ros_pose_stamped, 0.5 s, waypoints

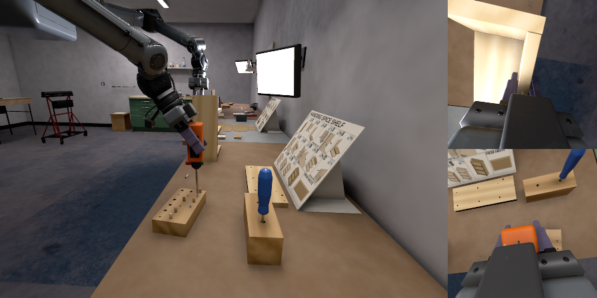R 523 -276 1061, 56 -12 -82, -21 -98 0, 46. L 547 268 1138, -7 -28 -96, -97 23 0, 22. Base. Camera 487 -873 1227, 16 95 -28, 99 -17 2
right_pose: {position: {x: 0.5228, y: -0.2762, z: 1.0613}, orientation: {x: 0.948, y: -0.101, z: 0.299, w: 0.031}}
right_gripper: {position: 0.0460}
left_pose: {position: {x: 0.5466, y: 0.2675, z: 1.1380}, orientation: {x: 0.613, y: -0.776, z: 0.092, w: 0.115}}
left_gripper: {position: 0.0217}
base: {forward: 0.0000, left: 0.0000, turn_left: 0.000}

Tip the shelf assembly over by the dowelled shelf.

right_pose: {position: {x: 0.5225, y: -0.2773, z: 1.0643}, orientation: {x: 0.949, y: -0.101, z: 0.298, w: 0.031}}
right_gripper: {position: 0.0360}
left_pose: {position: {x: 0.5465, y: 0.2656, z: 1.1388}, orientation: {x: 0.611, y: -0.777, z: 0.095, w: 0.118}}
left_gripper: {position: 0.0002}
base: {forward: 0.0002, left: 0.0000, turn_left: 0.000}
